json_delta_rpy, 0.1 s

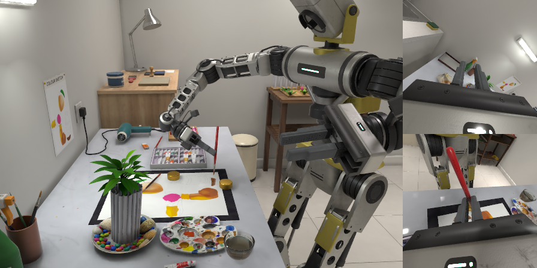R 341 -202 120, -60 66 -45, 48 75 46, 8. L 497 395 386, 96 -28 -10, -20 -86 47, 22. Base. Camera 812 762 572, -38 -86 -34, -91 40 0

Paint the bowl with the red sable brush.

{"right": {"position": {"x": -2.9, "y": -4.3, "z": -4.0}, "rotation": {"roll": 0.4, "pitch": 0.2, "yaw": 0.7}, "grip": 0.00}}
